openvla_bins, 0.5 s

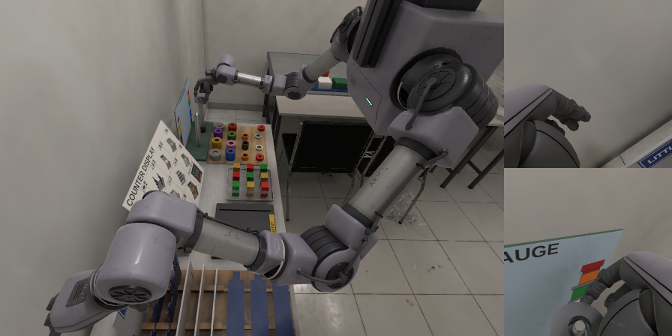R -252 -342 1243, -31 84 45, -65 -53 55, 34, tips 15 13 124, 23 78 126, 5 45 62, -12 43 55, -28 40 51. L -251 238 435, -7 72 69, 100 4 6, 96, tips 15 12 123, 26 -105 124, 5 -106 125, -16 -106 122, -40 -102 103. Base. Camera 1633, 7 -73 -68

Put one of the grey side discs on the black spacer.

123 184 180 128 128 128 49 128 128 128 128 128 128 128 128 128 128 128 128 128 128 128 128 128 128 128 128 128 255 128 128 128 128 128 128 128 128 128 128 128 128 128 128 128 128 128 128
